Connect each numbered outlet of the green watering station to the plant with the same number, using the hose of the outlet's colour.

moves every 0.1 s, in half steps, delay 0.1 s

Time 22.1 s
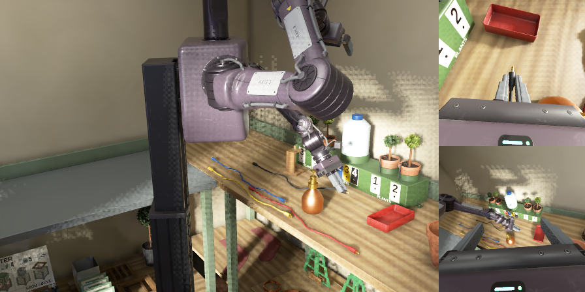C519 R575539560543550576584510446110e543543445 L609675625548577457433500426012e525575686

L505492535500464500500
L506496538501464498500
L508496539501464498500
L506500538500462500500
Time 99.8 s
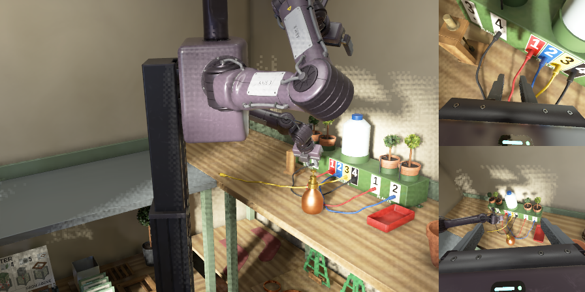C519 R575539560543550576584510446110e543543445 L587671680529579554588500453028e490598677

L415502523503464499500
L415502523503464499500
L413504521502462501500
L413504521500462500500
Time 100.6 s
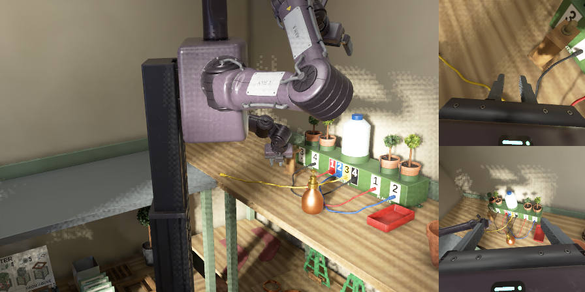C519 R575538560543550576584510446110e543543445 L552673690497578563600500504028e471599671

L415502520502462501500
L415504520502464501500
L413506519502464501500
L415506520502464501500
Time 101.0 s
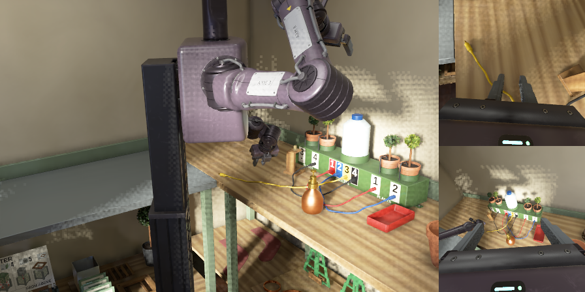C519 R575539560543550576584510446110e543543445 L533674694480578560595500532028e461599663

L416508521502462501500
L416510521502462501500
L419514520502464501500
L423520521502466501500
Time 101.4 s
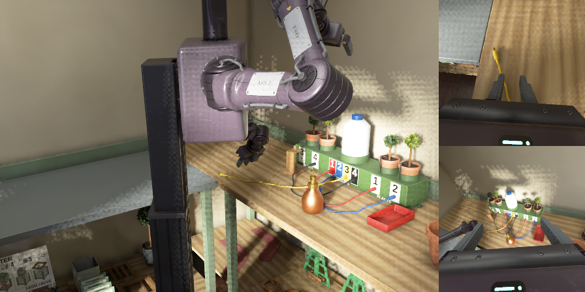C519 R575538560543550576584510446110e543543445 L515676699463577552582500557028e453600654

L433524520500468500500
L449524519500478500500
L468522515502488501500
L484512509
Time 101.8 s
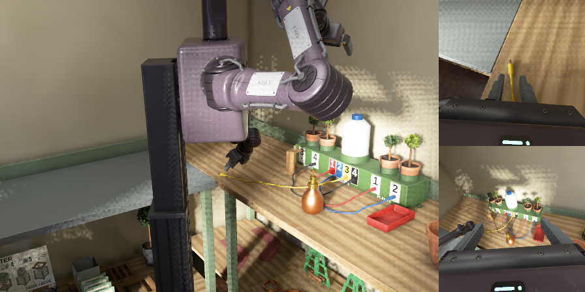C519 R575538560543550576584510446110e543543445 L502681704453577544569500572028e451603646

hold
L498498499
hold
L497500501
L494510506500494500500
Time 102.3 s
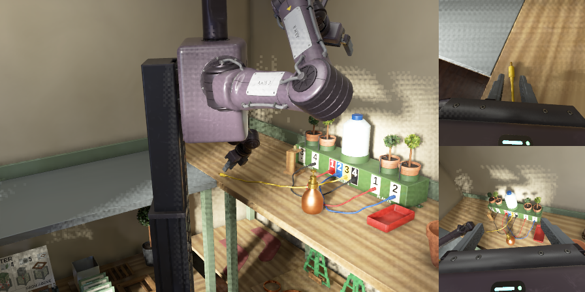C519 R575539560543550576584510446110e543543445 L501682704453576544568500573028e452603647

L488520511500488500500
L481526514499486497500
L478530514501486498500
L482524512500492500500
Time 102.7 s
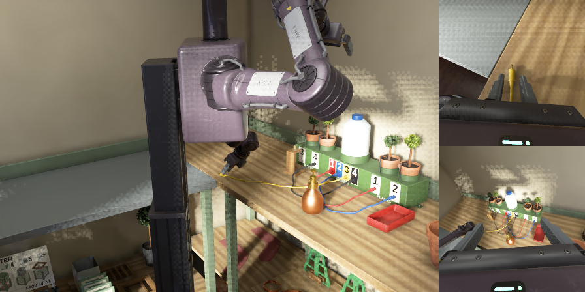C519 R575539560543550576584510446110e543543445 L498687707450577539562500579028e454606646

L487516508
L492508504
hold
hold
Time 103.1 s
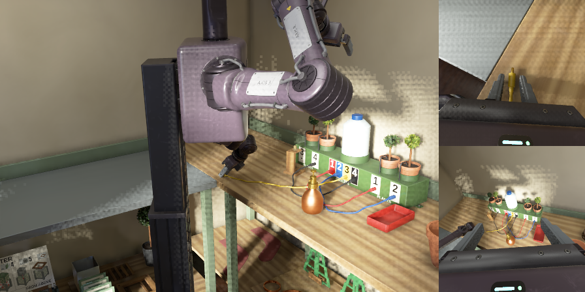C519 R575538560543550576584510446110e543543445 L496691709449577538560500580028e456607646

hold
L498498499500500500472
hold
hold
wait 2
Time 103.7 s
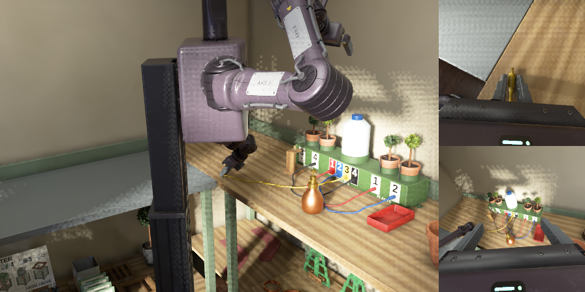C519 R575539560543550576584510446110e543543445 L496690709448577538560500580013e456607646

hold
L500488500501502498500
L502470501501506498500
L505454503504514498500
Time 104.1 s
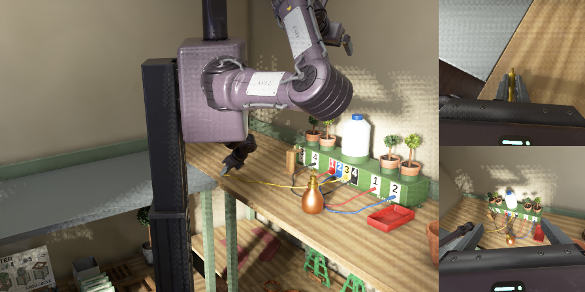C519 R575539560543550576584510446110e543543445 L496689709449577539561500579012e455607646

L512448508506524494500
L521448512507532493500
L532454514508536491500
L543464515508536491500e478454529
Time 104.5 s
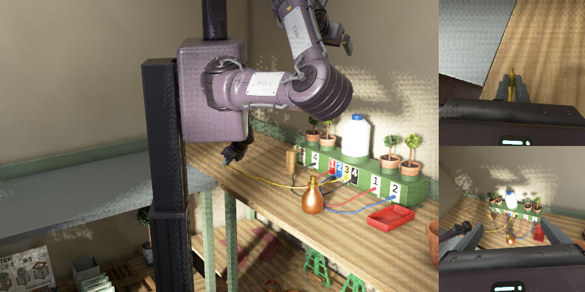C519 R575538560543550576584510446110e543543445 L500678711462577551575493566012e448599647

L553472518507536490500e489462531
L557482519507538490500
L559490520505538489500
L557496519502536489500
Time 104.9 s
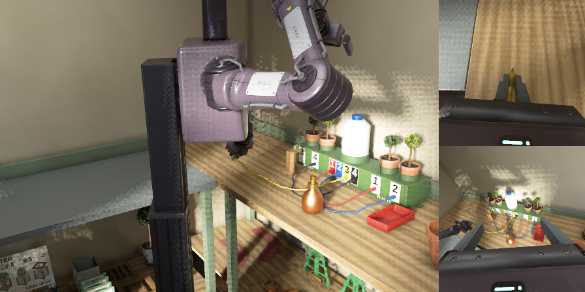C519 R575539560543550576584510446110e543543445 L512673715483576563590485542012e445589655

L557498519502536489500e507486522
L557500519503536488500e505502503
L560500518503536488500e502516489
L558500517502536487500e502526479
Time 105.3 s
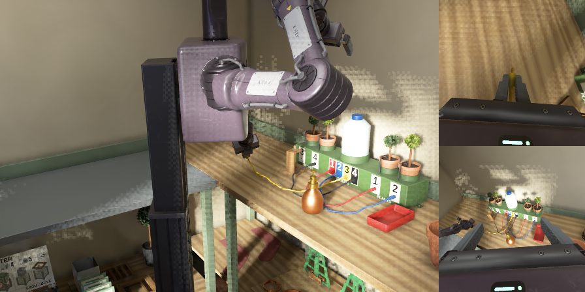C519 R575538560543550576584510446110e543543445 L527673720510574566596476512012e446587659

L559500516501536488500e503532473
L558502517501536488500e509536472
L558502517499536487500e514532483
L557504516496538488500e518518505
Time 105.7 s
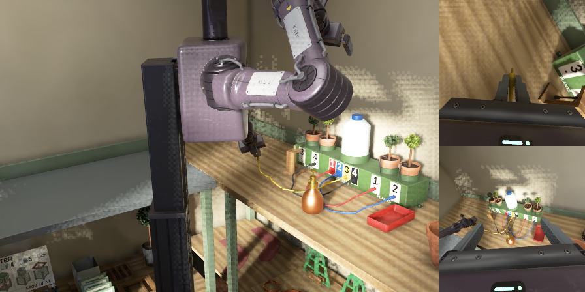C519 R575538560543550576584510446110e543543445 L539673723531573561594468489012e448593655

L557504516496538488500
L558504515496536488500
L556504513495536489500
L555506511495536489500
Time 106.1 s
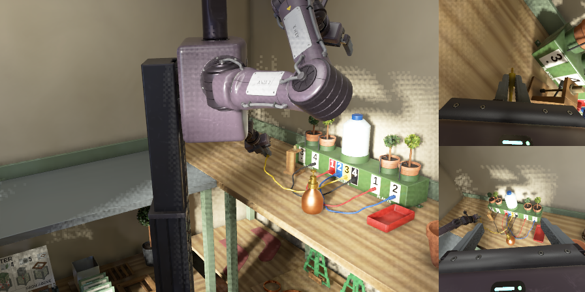C519 R575538560543550576584510446110e543543445 L552675727553570547584460465012e452595659

L557508509495536489500
L556510506495536489500
L554510505494536491500
L554510502491536492500
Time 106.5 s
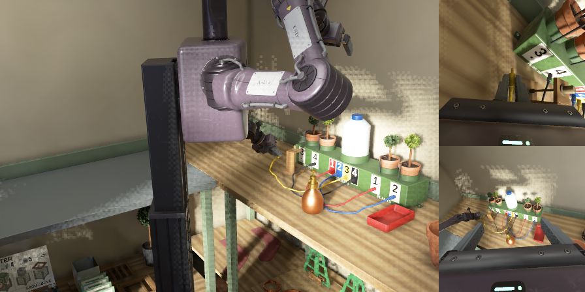C519 R575538560543550576584510446110e543543445 L564677729569567527569452445012e462594669

L555512501491536492500
L552514498493536493500
L547514498493532493500
L540510501493522496500
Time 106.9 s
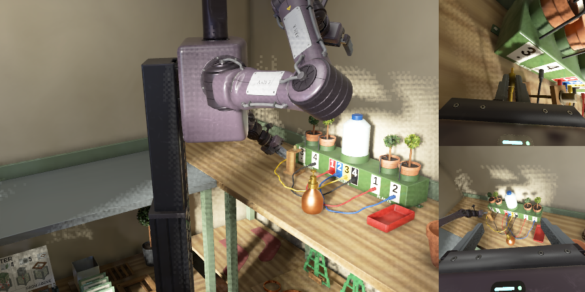C519 R575538560543550576584510446110e543543445 L577681730577564503549445432012e478593678

L532508502498512499500
L520504499
L507500497
hold
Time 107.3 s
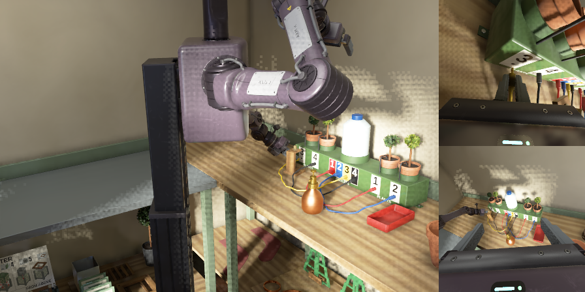C519 R575539560543550576584510446110e543543445 L583683730578563496542443430012e492594681

hold
hold
L504498498
L508498498
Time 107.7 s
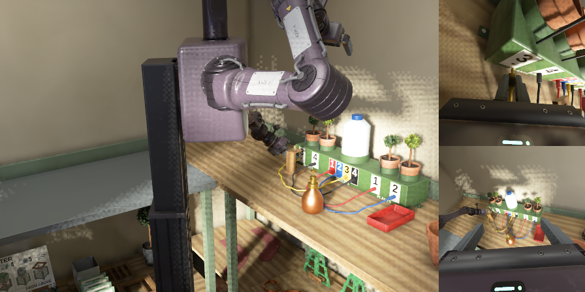C519 R575538560543550576584510446110e543543445 L583683730578563496543443430012e492594681

L509498501
L509496504
L510494507
L510492507501500498500
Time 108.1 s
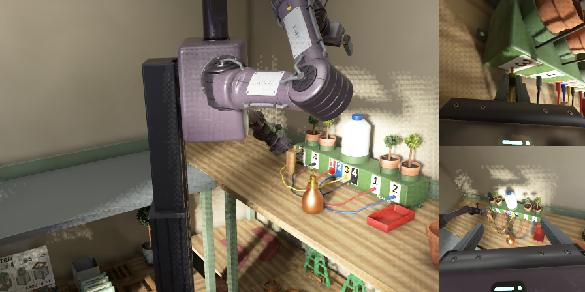C519 R575539560543550576584510446110e543543445 L585683731578563496543443430012e495594681

L514490507
L518490509502498497500
L524490511503498495500
L525488512504498493500
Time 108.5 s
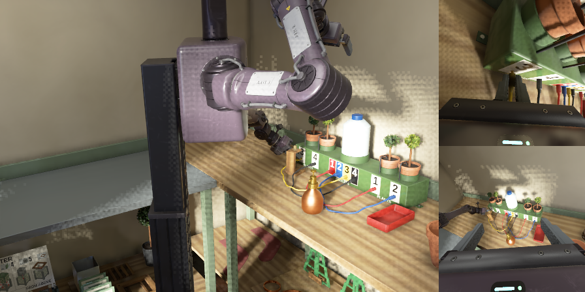C519 R575538560543550576584510446110e543543445 L587683732577563496543443430012e499594681

L528486516506498492500
L534484521
L540482522507496490500
L542480523
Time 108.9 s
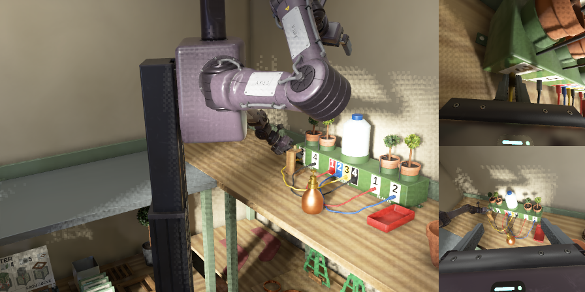C519 R574538560543549576584510446110e543543445 L588683733577563495542443430012e503594681

L537480520
L534480518
L524486511504496491500
L509490504502498494500
